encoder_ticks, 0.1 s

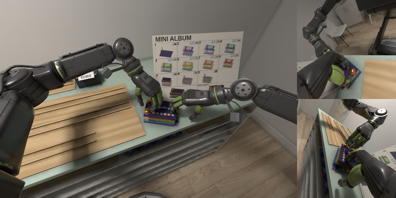R joints 77 56 -83 109 111 -43 -40, 439 -97 850, 7 26 -96, 18 95 27, 66, tips 15 6 124, 24 87 125, 6 87 125, -10 40 66, -21 39 59. L joints 87 31 -81 87 120 -79 -60, 437 47 885, -4 0 -100, 42 91 -1, 31, tips 16 -24 124, 21 -69 125, 4 -70 125, -13 -70 122, -28 -72 109. Torso joints 301. Base. Head 6 46. Camera 99 8 1271, 70 7 -72, 10 -100 0
2924,2683,1107,3289,3316,1554,1594,66,15,6,124,24,87,125,6,87,125,-10,40,66,-21,39,59,3034,2398,1121,3037,3415,1153,1366,31,16,-24,124,21,-69,125,4,-70,125,-13,-70,122,-28,-72,109,301,0,0,2048,2113,2569

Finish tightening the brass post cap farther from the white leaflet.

2926,2669,1084,3278,3290,1538,1615,51,15,6,124,24,87,125,5,79,127,-10,40,66,-21,39,59,3020,2399,1118,3041,3406,1162,1362,28,15,-26,124,21,-69,125,4,-69,125,-13,-69,122,-28,-72,109,300,0,0,2048,2113,2568
